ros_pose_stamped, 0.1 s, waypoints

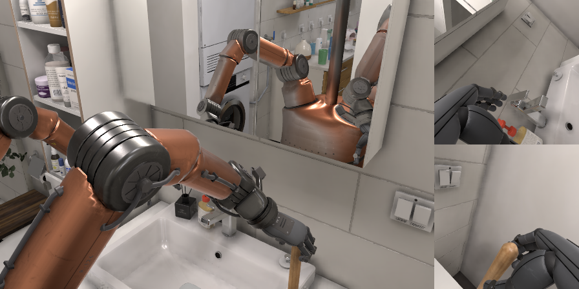R 552 -343 1165, 41 7 -91, 15 -99 -1, 38, tips 13 12 105, 18 64 106, 3 61 105, -10 62 102. L 645 136 1051, 31 -27 -91, -73 55 -41, 81, tips 13 10 103, 18 -89 104, 3 -89 105, -11 -90 102. Camera -68 -619 1731, 71 55 -45, 61 -79 -1
right_pose: {position: {x: 0.5523, y: -0.3427, z: 1.1651}, orientation: {x: -0.975, y: -0.072, z: -0.211, w: 0.019}}
right_gripper: {position: 0.0378}
right_thumb: {thumb_x: 0.0127, thumb_y: 0.0121, thumb_z: 0.1048}
right_index: {index_x: 0.0176, index_y: 0.0641, index_z: 0.1058}
right_middle: {middle_x: 0.0035, middle_y: 0.0609, middle_z: 0.1054}
right_ring: {ring_x: -0.0104, ring_y: 0.0619, ring_z: 0.1023}
left_pose: {position: {x: 0.6451, y: 0.1356, z: 1.0510}, orientation: {x: -0.434, y: 0.876, z: -0.194, w: 0.083}}
left_gripper: {position: 0.0806}
left_thumb: {thumb_x: 0.0128, thumb_y: 0.0105, thumb_z: 0.1032}
left_index: {index_x: 0.0178, index_y: -0.0890, index_z: 0.1040}
left_middle: {middle_x: 0.0032, middle_y: -0.0889, middle_z: 0.1053}
left_ring: {ring_x: -0.0107, ring_y: -0.0896, ring_z: 0.1018}

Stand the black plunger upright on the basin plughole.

right_pose: {position: {x: 0.5519, y: -0.3430, z: 1.1659}, orientation: {x: -0.975, y: -0.070, z: -0.212, w: 0.018}}
right_gripper: {position: 0.0260}
right_thumb: {thumb_x: 0.0127, thumb_y: 0.0182, thumb_z: 0.1048}
right_index: {index_x: 0.0176, index_y: 0.0552, index_z: 0.1058}
right_middle: {middle_x: 0.0034, middle_y: 0.0568, middle_z: 0.1055}
right_ring: {ring_x: -0.0104, ring_y: 0.0554, ring_z: 0.1023}
left_pose: {position: {x: 0.6012, y: 0.1930, z: 1.0640}, orientation: {x: -0.408, y: 0.889, z: -0.192, w: 0.079}}
left_thumb: {thumb_x: 0.0126, thumb_y: 0.0103, thumb_z: 0.1033}
left_index: {index_x: 0.0178, index_y: -0.0894, index_z: 0.1038}
left_middle: {middle_x: 0.0030, middle_y: -0.0884, middle_z: 0.1053}
left_ring: {ring_x: -0.0107, ring_y: -0.0891, ring_z: 0.1024}
